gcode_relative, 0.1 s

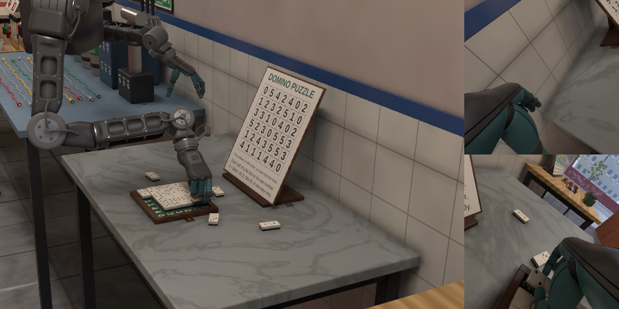R 420 -309 34, -1 0 -100, 51 -86 0, 11, tips 18 29 106, 18 65 108, 6 44 63, -10 42 56. L 295 352 155, 0 0 -100, -100 0 0, 96, tips 15 12 123, 21 -106 124, 4 -106 125, -13 -107 122. Camera 586 -1941 755, -5 94 -34, 100 6 2

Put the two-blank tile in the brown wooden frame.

T1 G91 G1 X-0.4 Y0.0 Z-3.2 A0.3 B0.6 C0.4 S0.0
